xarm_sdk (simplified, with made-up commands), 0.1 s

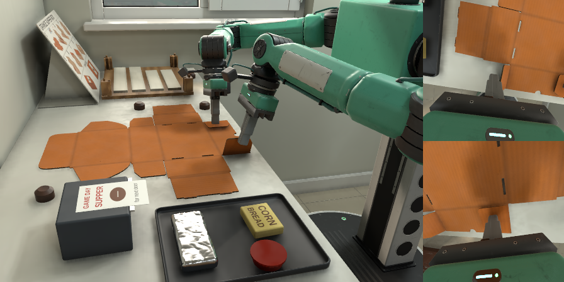R 544 -77 20, 2 27 -96, -1 -96 -27, 0. L 536 158 65, 27 1 -96, 1 -100 0, 0. Base. Camera 795 872 421, -22 -87 -43, -97 23 2
right.set_servo_cartesian([544.3, -77.1, 19.5, -164.5, -0.7, -0.6])
right.set_gripper_position(0)
left.set_servo_cartesian([535.8, 158.0, 65.2, -179.8, -15.4, 0.4])
left.set_gripper_position(0)
base.move(0.0, 0.0, 0.0)

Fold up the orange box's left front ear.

right.set_servo_cartesian([544.2, -77.0, 7.6, -164.6, -0.4, -0.6])
left.set_servo_cartesian([539.2, 124.1, 58.5, -185.2, -5.7, 0.9])
left.set_gripper_position(1)
base.move(0.0, -0.2, 0.0)
